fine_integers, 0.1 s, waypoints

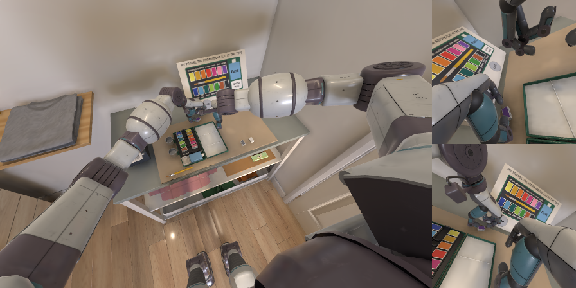R 633 -201 111, 0 -1 -100, 98 -18 0, 26, tips 24 26 133, 25 90 135, 9 55 92. L 765 -117 27, 0 0 -100, -51 86 0, 17, tips 24 -32 133, 26 -85 135, 8 -54 93. Camera 100 -22 732, 53 -17 -83, -31 -95 0
63278,-20068,11133,24076,20123,-103,2592,2398,2595,13312,2469,9003,13512,892,5452,9243,76529,-11677,2676,8268,-30293,26,1717,2423,-3215,13339,2575,-8494,13525,843,-5450,9267

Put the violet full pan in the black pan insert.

63249,-20027,11096,23984,20322,-10,2604,2465,2607,13311,2430,9004,13512,893,5453,9254,76544,-11657,1866,8039,-30333,31,1764,2435,-3156,13341,2543,-8451,13520,844,-5465,9252
